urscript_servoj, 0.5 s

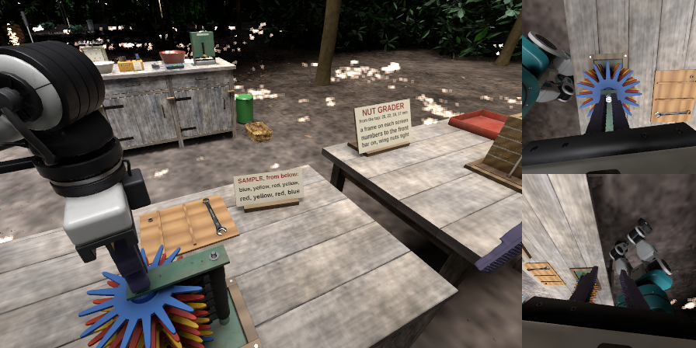R joints 115 52 -103 93 -45 91 100, 415 -190 263, -25 43 -87, -86 -51 0, 50. L joints 91 70 -62 137 -68 109 -147, 284 267 225, 0 0 -100, 62 78 0, 12. Torso joints 323. Base. Camera 153 32 532, 78 29 -55, 35 -94 0
servoj([2.0012, 0.9129, -1.7927, 1.6150, -0.7921, 1.5934, 1.7534]) # right
rq_move(155) # right
servoj([1.5900, 1.2176, -1.0887, 2.3890, -1.1893, 1.9010, -2.5740]) # left
rq_move(231) # left
set_torso([0.323])
set_base([0.000, 0.000, 0.0000])

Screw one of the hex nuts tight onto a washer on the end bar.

servoj([2.0006, 0.9133, -1.7928, 1.6143, -0.7921, 1.5937, 1.7526]) # right
servoj([1.5531, 1.2087, -1.0481, 2.3890, -1.1931, 1.9165, -2.9236]) # left
rq_move(201) # left
set_base([0.000, 0.000, -0.0001])
